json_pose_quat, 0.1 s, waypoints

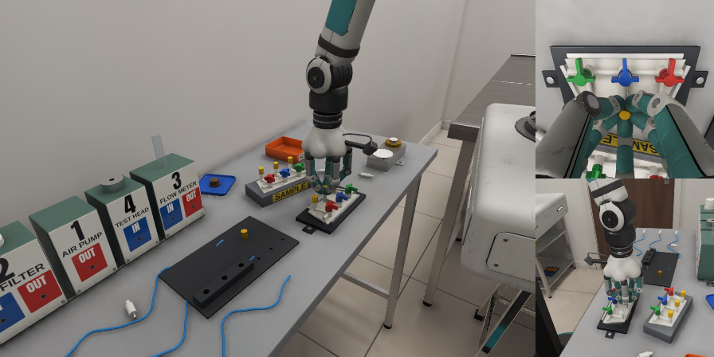R 433 -128 55, 0 0 -100, 88 47 -1, 10, tips 0 -13 147, 13 -4 147, 8 10 147, -7 10 147, -12 -4 147. Camera 191 502 452, 47 -74 -49, -86 -51 -5
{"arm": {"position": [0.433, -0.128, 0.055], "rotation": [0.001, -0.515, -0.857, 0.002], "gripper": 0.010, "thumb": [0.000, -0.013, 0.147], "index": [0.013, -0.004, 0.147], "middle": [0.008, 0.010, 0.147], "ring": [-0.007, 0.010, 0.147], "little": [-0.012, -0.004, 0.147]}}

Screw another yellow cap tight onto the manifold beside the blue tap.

{"arm": {"rotation": [0.002, -0.753, -0.658, 0.003], "gripper": 0.000, "thumb": [0.000, -0.006, 0.143], "index": [0.002, 0.000, 0.141], "middle": [0.001, 0.002, 0.142], "ring": [-0.001, 0.001, 0.141], "little": [-0.001, -0.001, 0.141]}}
